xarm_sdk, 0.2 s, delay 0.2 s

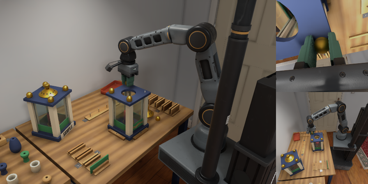R 460 162 998, 0 1 -100, 100 5 0, 25. Base. Camera -392 776 1516, 69 -55 -48, -61 -79 2
arm.set_servo_cartesian([460.3, 161.9, 998.2, -180.0, -0.7, 92.8])
arm.set_gripper_position(223)
base.move(0.0, 0.0, 0.0)

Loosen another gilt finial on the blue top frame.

arm.set_servo_cartesian([460.0, 161.1, 998.1, -180.4, -0.3, 148.8])
arm.set_gripper_position(1)
